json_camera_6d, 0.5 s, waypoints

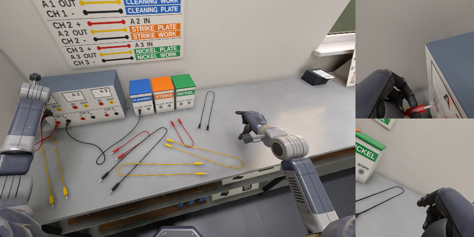R 276 27 635, -15 26 95, 0 -96 27, 72, tips 15 -12 123, 16 105 124, 6 44 74, -10 40 66, -21 39 60. L -613 -6 654, -11 30 95, 96 -23 18, 1, tips 17 -34 106, 19 -55 108, 7 -45 62, -10 -43 56, -22 -42 51. Base. Head 0 46. Camera 583, 0 -70 -72
{"right": {"position": [0.276, 0.027, 0.635], "rotation": [-0.989, -0.041, -0.144, 0.001, -0.964, 0.267], "gripper": 0.072, "thumb": [0.015, -0.012, 0.123], "index": [0.016, 0.105, 0.124], "middle": [0.006, 0.044, 0.074], "ring": [-0.010, 0.040, 0.066], "little": [-0.021, 0.039, 0.060]}, "left": {"position": [-0.613, -0.006, 0.654], "rotation": [-0.274, -0.926, 0.258, 0.955, -0.232, 0.182], "gripper": 0.001, "thumb": [0.017, -0.034, 0.106], "index": [0.019, -0.055, 0.108], "middle": [0.007, -0.045, 0.062], "ring": [-0.010, -0.043, 0.056], "little": [-0.022, -0.042, 0.051]}, "base": [0.000, 0.000, 0.000], "head": [-0.001, 0.799]}

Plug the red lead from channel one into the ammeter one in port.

{"right": {"position": [0.276, 0.028, 0.634], "rotation": [-0.989, -0.042, -0.145, 0.002, -0.964, 0.267], "gripper": 0.071, "thumb": [0.015, -0.012, 0.123], "index": [0.016, 0.106, 0.124], "middle": [0.006, 0.043, 0.075], "ring": [-0.009, 0.041, 0.067], "little": [-0.021, 0.039, 0.060]}, "left": {"position": [-0.612, -0.005, 0.652], "rotation": [-0.276, -0.923, 0.268, 0.955, -0.233, 0.181], "gripper": 0.000, "thumb": [0.018, -0.039, 0.104], "index": [0.019, -0.050, 0.106], "middle": [0.007, -0.044, 0.063], "ring": [-0.011, -0.043, 0.055], "little": [-0.022, -0.042, 0.051]}, "base": [0.000, 0.000, 0.000], "head": [-0.001, 0.801]}
